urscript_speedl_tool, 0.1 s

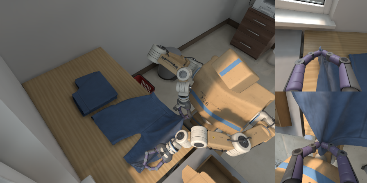R 334 1034 583, 21 94 -27, -59 34 73, 0, tips 0 -9 143, 0 6 143. L 84 975 275, -71 63 -32, -55 -20 81, 0, tips 0 9 143, 0 -7 143. Base. Camera 1157, 4 80 60, 100 -4 0

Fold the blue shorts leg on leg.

speedl(in_tool([0.002, 0.019, -0.061, 0.24, 0.00, -0.04]), a=5) # right
rq_move(255) # right
set_thumb([0.000, 0.000, 0.000]) # right
set_index([0.000, 0.000, 0.000]) # right
speedl(in_tool([0.063, 0.064, -0.047, -0.12, -0.01, -0.04]), a=5) # left
rq_move(255) # left
set_thumb([0.000, 0.000, 0.000]) # left
set_index([0.000, 0.000, 0.000]) # left
set_base([0.000, 0.000, 0.00])
